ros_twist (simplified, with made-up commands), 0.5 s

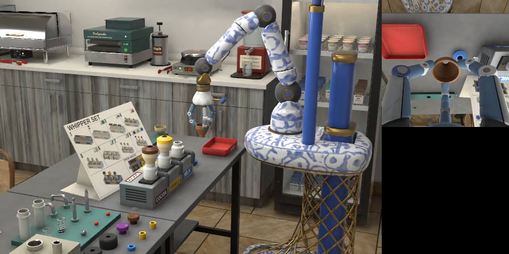R 390 164 165, 1 1 -100, 50 86 2, 51, tips 0 -33 145, 30 17 146, -29 16 145. Base. Camera -369 2273 818, 34 -89 -28, -93 -36 0

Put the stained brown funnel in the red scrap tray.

twist: {linear: {x: -0.019, y: -0.185, z: -0.095}, angular: {x: 0.00, y: 0.00, z: 0.00}}
gripper: {position: 0.036}
thumb: {thumb_x: 0.000, thumb_y: 0.000, thumb_z: 0.000}
index: {index_x: 0.000, index_y: 0.000, index_z: 0.000}
middle: {middle_x: 0.000, middle_y: 0.002, middle_z: 0.002}
cmd_vel: {linear: {x: 0.000, y: 0.000}, angular: {z: 0.000}}
